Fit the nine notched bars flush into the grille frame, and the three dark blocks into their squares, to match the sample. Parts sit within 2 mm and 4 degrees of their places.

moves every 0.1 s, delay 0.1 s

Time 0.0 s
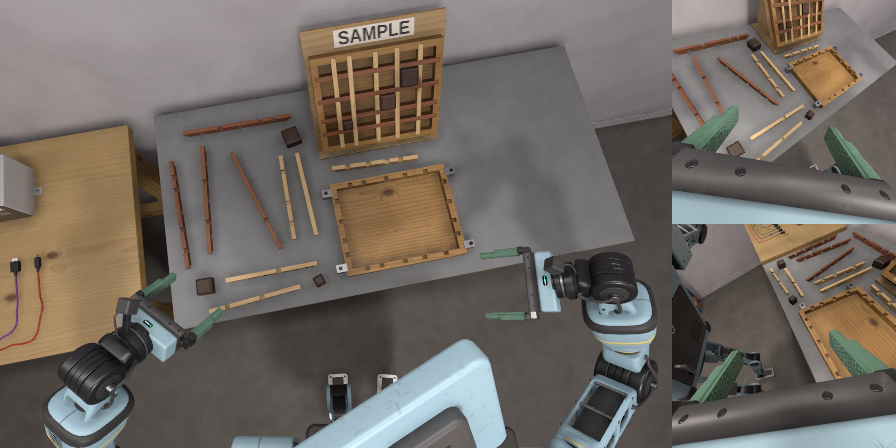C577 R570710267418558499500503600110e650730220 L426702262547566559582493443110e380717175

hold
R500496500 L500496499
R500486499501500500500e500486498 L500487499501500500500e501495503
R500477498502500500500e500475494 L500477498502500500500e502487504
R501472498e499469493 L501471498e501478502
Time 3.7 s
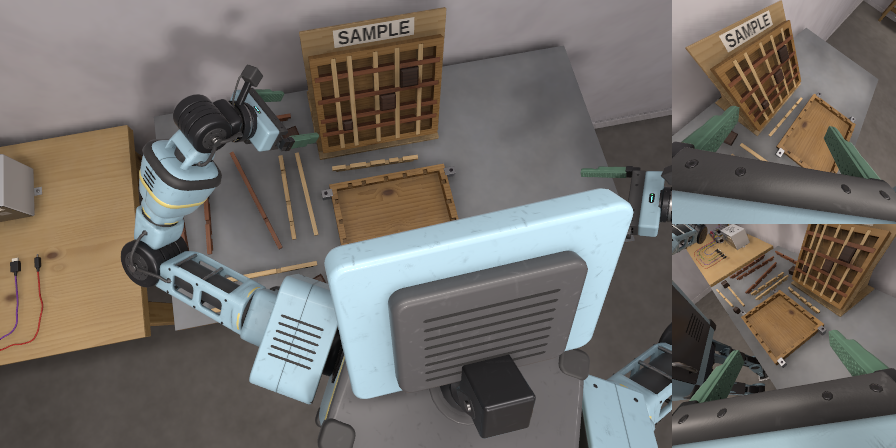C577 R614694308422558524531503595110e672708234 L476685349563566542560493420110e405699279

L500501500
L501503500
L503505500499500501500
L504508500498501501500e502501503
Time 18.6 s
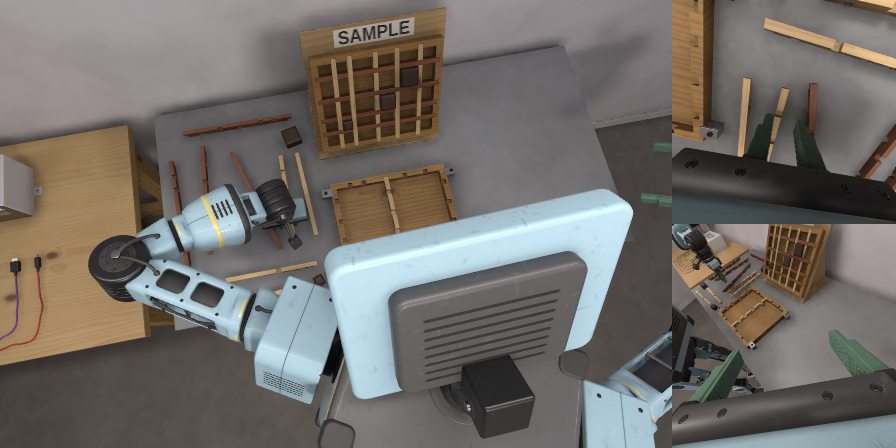C577 R652694323425558531541503591110e671699241 L456760310501600500402500478027e398679264

L443501506
L443502505
L443501506
L442502506e499495480
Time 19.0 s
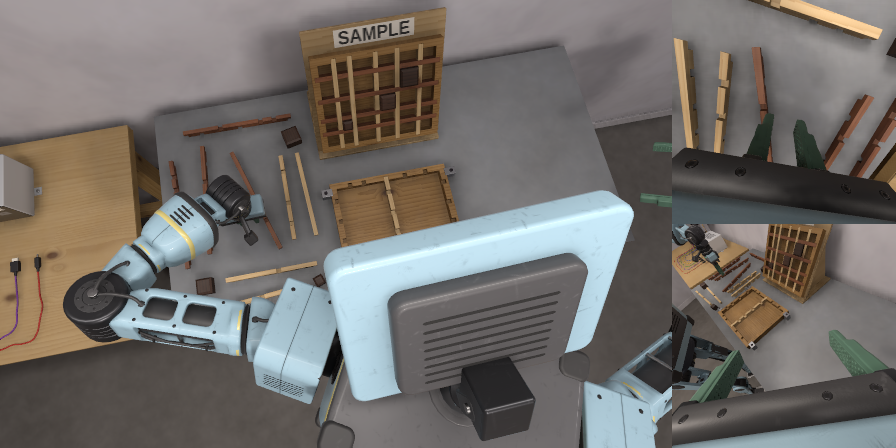C577 R652694323425558531541503591110e671699241 L431760312500600500403500477027e396673251

L442503506500499500500e499499485
L443504506e500500492
L444506506e500501497
L445509506e500504503
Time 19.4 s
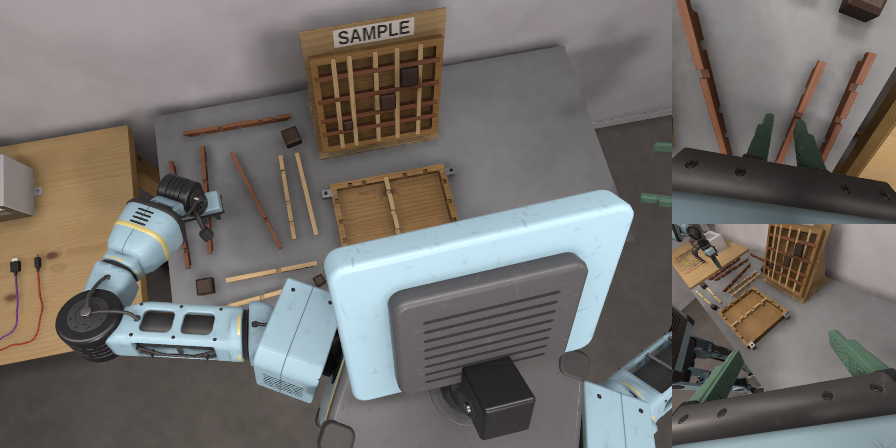C577 R652694323425558531541503591110e672699241 L402762315500600499403500476027e396673247

L453510506
L463514504
L477516502
L490514501
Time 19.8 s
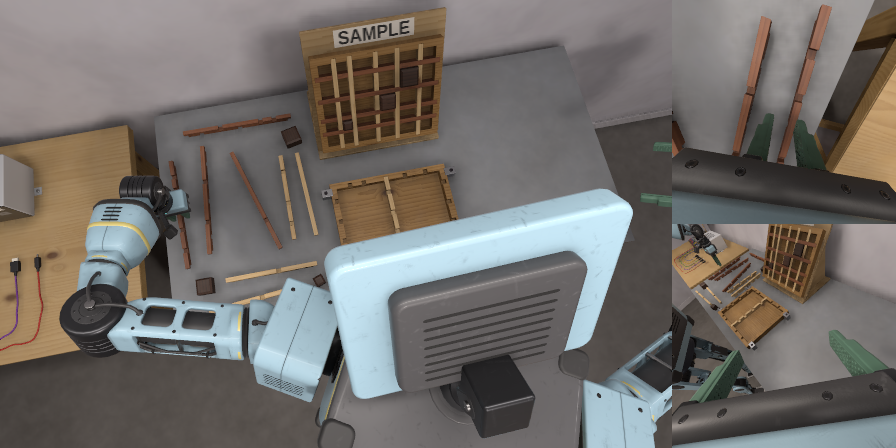C577 R652694323425558531541503591110e672699241 L385767316500600500403500476027e396675251

L498510500
hold
hold
hold
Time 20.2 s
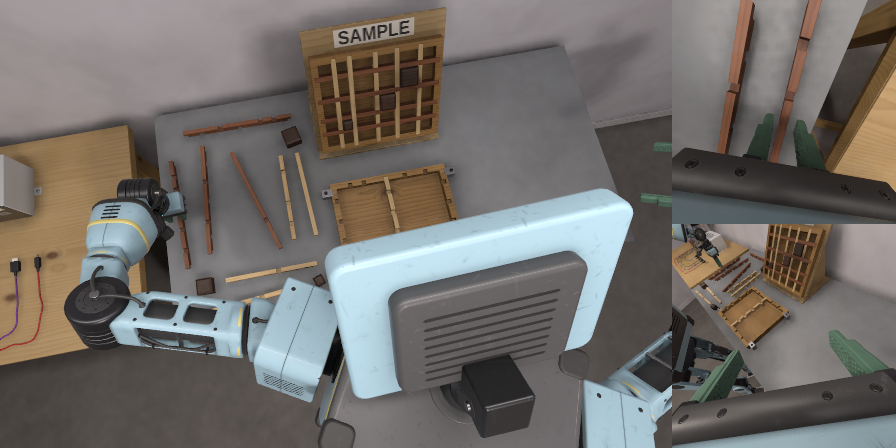C577 R652694323425558531541503591110e672699241 L384770316500600500403500476027e396676252

L499505502501499500500
L498511503502499501500
L499514502
L500515501
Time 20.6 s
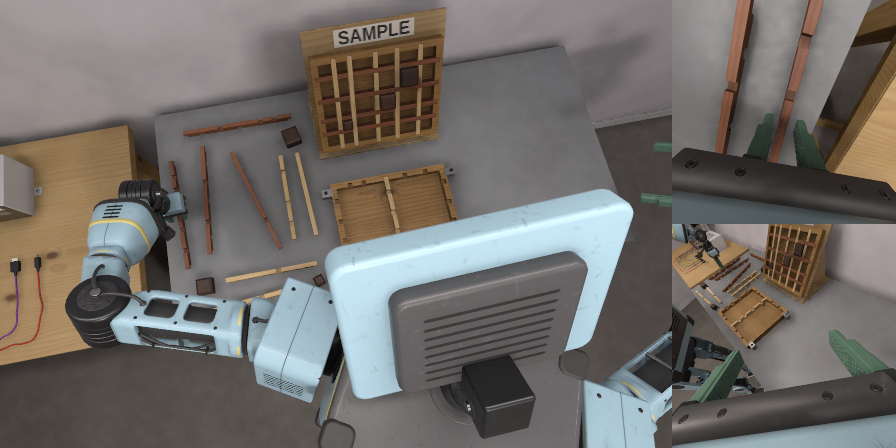C577 R652694323425558531541503591110e672699241 L384773317499600502403499475027e396677254

L500512501
L500507500
L500503500
L500501500
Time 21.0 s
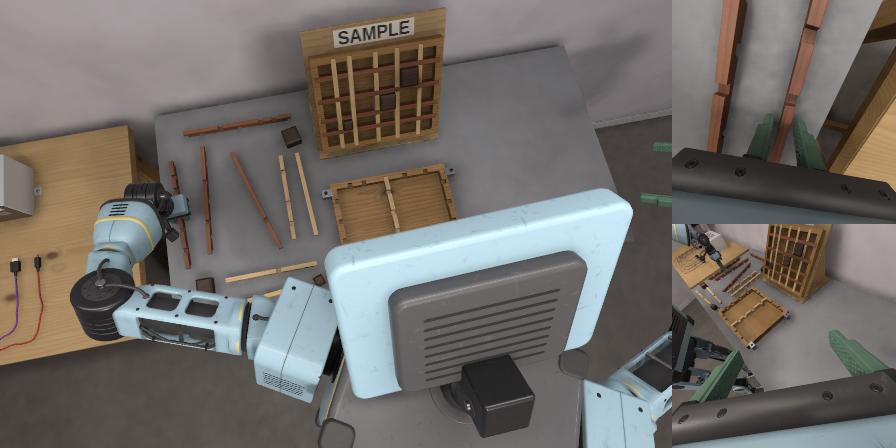C577 R652694323425558531541503591110e672699241 L384778317499600501403499475027e397678256

hold
hold
L500500500500500500473
hold
hold
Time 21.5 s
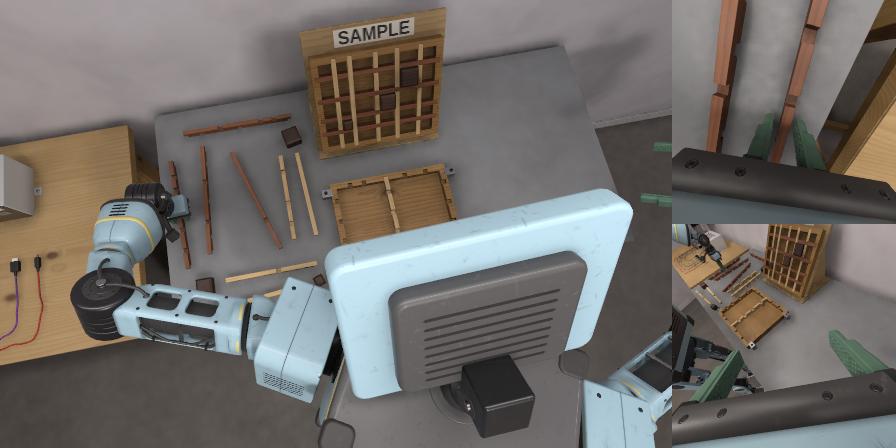C577 R652694323425558531541503591110e672699241 L384778317499600502403499475013e397678256

hold
L500495500
L500486500
L507474499500498500500e498496484
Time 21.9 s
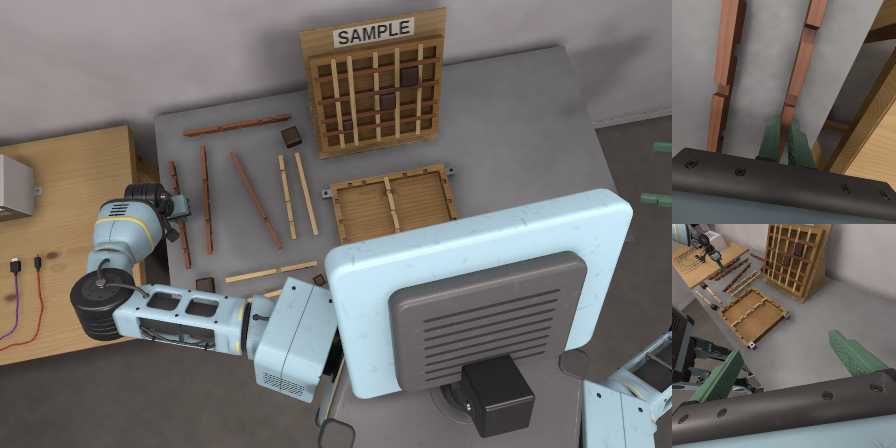C577 R652694323425558531541503591110e672699241 L384776317499600502403499476011e397677255

L518464498500495499500
L532464497500491499500
L547473496499487499500
L556482497499485498500
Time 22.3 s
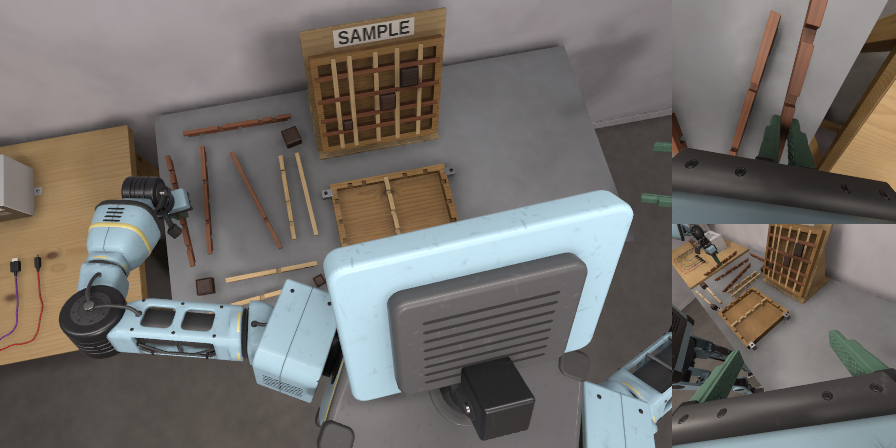C577 R652694323425558531541503591110e671699241 L394762316499600502406500465011e396673247

L558488496499484498500e501499502
L559492496499484497500e500503505
L560495496499484497500e500505510
L560496496500483498500e500506515
